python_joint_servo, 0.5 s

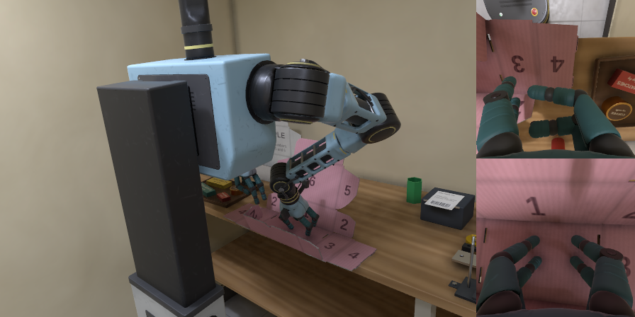R joints 72 9 -127 101 -150 65 32, 378 3 828, 46 6 -89, 1 -100 -6, 45, tips 19 -31 131, 19 31 131, -19 31 131, -19 -31 131. L joints 56 59 -89 105 63 -66 -43, 408 259 862, 3 -1 -100, 7 100 0, 26, tips 19 -24 104, 19 -66 131, -19 -66 131, -19 -22 85. Torso joints 813. Base. Camera -489 -631 1410, 66 68 -31, 69 -72 -10
right.servo_j([1.257, 0.155, -2.219, 1.755, -2.612, 1.134, 0.554])
right.gripper.move(0.045)
right.move_thumb(0.019, -0.031, 0.131)
right.move_index(0.019, 0.031, 0.131)
right.move_middle(-0.019, 0.031, 0.131)
right.move_ring(-0.019, -0.031, 0.131)
left.servo_j([0.978, 1.030, -1.559, 1.825, 1.105, -1.155, -0.745])
left.gripper.move(0.026)
left.move_thumb(0.019, -0.024, 0.104)
left.move_index(0.019, -0.066, 0.131)
left.move_middle(-0.019, -0.066, 0.131)
left.move_ring(-0.019, -0.022, 0.085)
torso.move(0.813)
base.move(0.000, 0.000, 0.000)

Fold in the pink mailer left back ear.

right.servo_j([1.236, 0.169, -2.232, 1.734, -2.667, 1.092, 0.583])
right.gripper.move(0.046)
right.move_index(0.019, 0.031, 0.132)
right.move_middle(-0.019, 0.038, 0.134)
left.servo_j([1.150, 0.602, -1.495, 0.990, 1.458, -1.377, -1.251])
left.move_index(0.019, -0.067, 0.131)
torso.move(0.811)
